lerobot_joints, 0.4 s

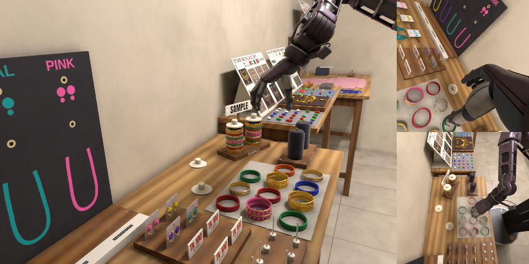R joints 128 32 -128 127 65 -50 87, 455 -43 275, 0 0 -100, 95 31 0, 66, tips 13 2 106, 18 80 106, 3 83 105, -10 83 102, -24 83 88. Torso joints 673. Base. Camera 388 688 454, 33 -89 -32, -94 -34 -4
{"j1.pos": 127.6, "j2.pos": 32.1, "j3.pos": -127.5, "j4.pos": 127.1, "j5.pos": 65.1, "j6.pos": -50.1, "j7.pos": 87.2, "grip.pos": 82, "thumb_x.pos": 12.7, "thumb_y.pos": 2.4, "thumb_z.pos": 105.8, "index_x.pos": 17.6, "index_y.pos": 79.9, "index_z.pos": 105.9, "middle_x.pos": 3.4, "middle_y.pos": 83.0, "middle_z.pos": 105.2, "ring_x.pos": -10.5, "ring_y.pos": 83.3, "ring_z.pos": 102.2, "little_x.pos": -23.7, "little_y.pos": 83.2, "little_z.pos": 88.3, "t1.pos": 672.8, "forward.pos": 0.0, "left.pos": 0.0, "turn_left.pos": 0.0}

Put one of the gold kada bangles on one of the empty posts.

{"j1.pos": 112.9, "j2.pos": 44.4, "j3.pos": -127.1, "j4.pos": 125.9, "j5.pos": 54.8, "j6.pos": -39.8, "j7.pos": 63.1, "grip.pos": 91, "thumb_x.pos": 12.7, "thumb_y.pos": -3.6, "thumb_z.pos": 104.8, "index_x.pos": 17.6, "index_y.pos": 81.9, "index_z.pos": 105.9, "middle_x.pos": 3.4, "middle_y.pos": 82.0, "middle_z.pos": 105.2, "ring_x.pos": -10.5, "ring_y.pos": 83.0, "ring_z.pos": 102.3, "little_x.pos": -23.7, "little_y.pos": 82.8, "little_z.pos": 88.0, "t1.pos": 673.7, "forward.pos": 0.0, "left.pos": 0.2, "turn_left.pos": 0.0}
